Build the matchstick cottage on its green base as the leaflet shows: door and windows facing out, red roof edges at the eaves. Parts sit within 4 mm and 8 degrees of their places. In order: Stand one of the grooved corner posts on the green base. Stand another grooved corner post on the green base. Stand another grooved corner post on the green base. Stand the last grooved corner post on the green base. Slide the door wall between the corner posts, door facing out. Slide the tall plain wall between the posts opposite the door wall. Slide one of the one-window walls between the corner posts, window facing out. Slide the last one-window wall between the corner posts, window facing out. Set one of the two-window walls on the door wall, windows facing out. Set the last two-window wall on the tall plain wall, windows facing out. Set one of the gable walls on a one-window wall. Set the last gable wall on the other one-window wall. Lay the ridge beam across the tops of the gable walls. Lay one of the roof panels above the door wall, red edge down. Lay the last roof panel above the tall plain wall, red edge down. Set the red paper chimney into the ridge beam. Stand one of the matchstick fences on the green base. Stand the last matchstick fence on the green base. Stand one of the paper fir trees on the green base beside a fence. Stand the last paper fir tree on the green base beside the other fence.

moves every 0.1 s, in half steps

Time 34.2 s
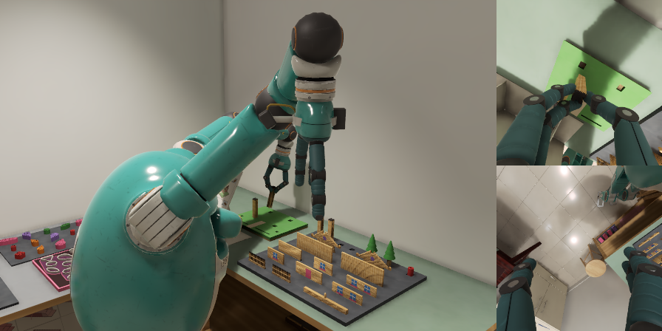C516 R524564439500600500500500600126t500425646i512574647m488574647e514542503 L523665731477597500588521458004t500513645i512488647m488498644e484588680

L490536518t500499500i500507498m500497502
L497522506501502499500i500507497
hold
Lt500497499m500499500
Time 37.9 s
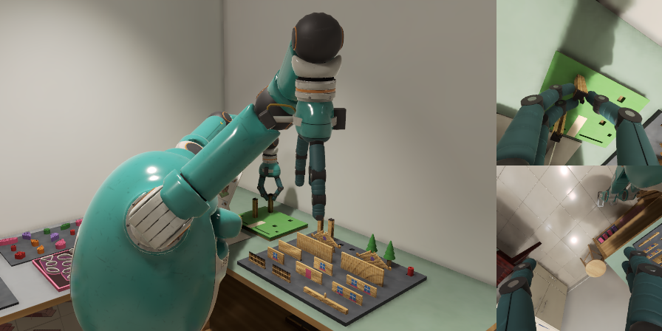C516 R524564439500600500500500600126t500425646i512574647m488574647e514542503 L521674735501600498590498457013t500518646i512485647m488491646e473588684

Lt500510500i500489500m500484501
Lt500507500m500486501
hold
Lm500495500
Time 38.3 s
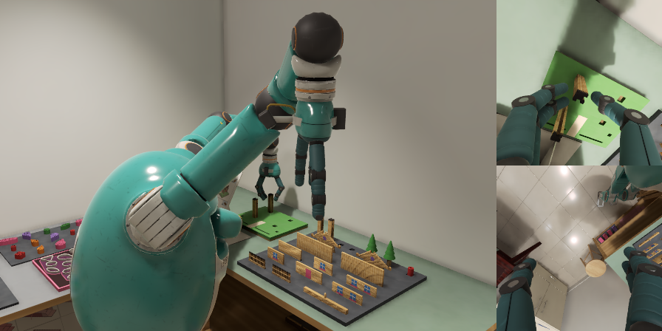C516 R523564439500600500500500600126t500425646i512574647m488574647e514542503 L521674735501600498590498457033t500526646i512475647m488477647e473588684

hold
hold
L500494500
L500482500
L503466497500502500500
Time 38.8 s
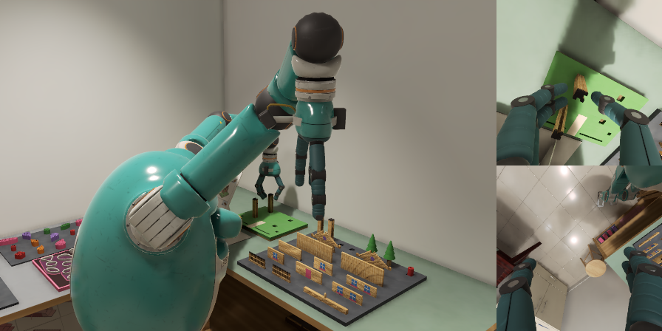C516 R524564439500600500500500600126t500425646i512574647m488574647e514542503 L521672735501600498590498457034t500526646i512475647m488475646e473588684

L509452489500504500500
L516448476500512500500
L531460460500526500500
L544478447501542501500
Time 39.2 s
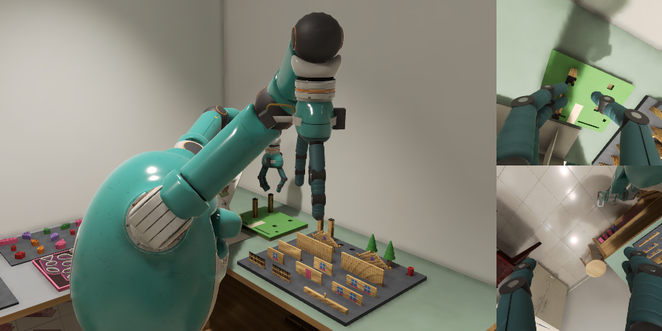C516 R523564439500600500500500600126t500425646i512574647m488574647e514542503 L525663730502600499586498448034t500526646i512475647m488475646e470583684

L553488436501556501500
L557492429500564500500
L560496424500570500500
Re500498500 L561498422500572500500e531496492
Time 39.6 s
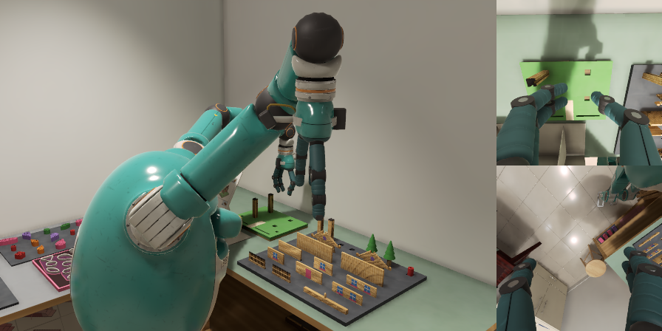C516 R523564439500600500500500600126t500425646i512574647m488574647e514542503 L536661715500600499554499416034t500526646i512475647m488475646e472582683

L564498422500572500500
L564496422500572500500
L561498422501572501500
L560498427500570500500
